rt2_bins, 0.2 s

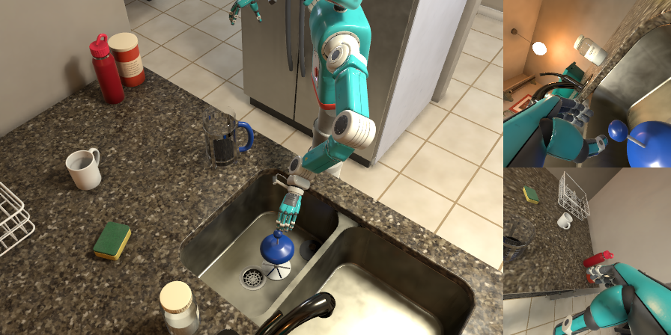R 287 -14 1276, 0 0 -100, 100 0 0, 63, tips 10 -8 81, 14 69 82, 3 70 83, -8 70 80, -19 69 68. L 234 448 930, 20 37 -91, -41 -81 -42, 26, tips 10 -13 82, 14 -49 82, 3 -49 83, -8 -50 80, -19 -51 72. Camera 365 1153 1993, -5 -65 -76, -100 9 -1

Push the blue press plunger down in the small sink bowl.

0 128 128 128 128 128 128 0 128 128 128 128 128 128 128 128 128 128 128 128 128 128 128 129 127 120 128 128 128 122 128 130 128 128 126 128 128 126 128 128 127 128 128 126 128
